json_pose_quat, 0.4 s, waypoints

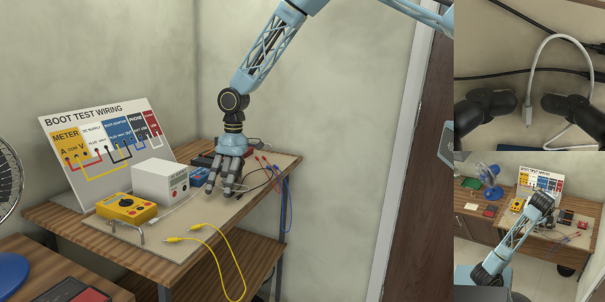R 675 -330 20, -1 5 -100, 13 99 5, 22, tips 0 -24 158, 30 124 157, 0 22 160, -30 125 157. Base. Camera 449 605 452, 24 -92 -32, -97 -26 0
{"arm": {"position": [0.675, -0.330, 0.020], "rotation": [0.005, -0.066, -0.997, -0.025], "gripper": 0.022, "thumb": [0.000, -0.024, 0.158], "index": [0.030, 0.124, 0.157], "middle": [0.000, 0.022, 0.160], "ring": [-0.030, 0.125, 0.157]}, "base": [0.000, 0.000, 0.000]}

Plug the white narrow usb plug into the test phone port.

{"arm": {"position": [0.675, -0.330, 0.010], "rotation": [0.005, -0.066, -0.998, -0.020], "gripper": 0.023, "middle": [0.000, 0.021, 0.160], "ring": [-0.030, 0.125, 0.156]}}
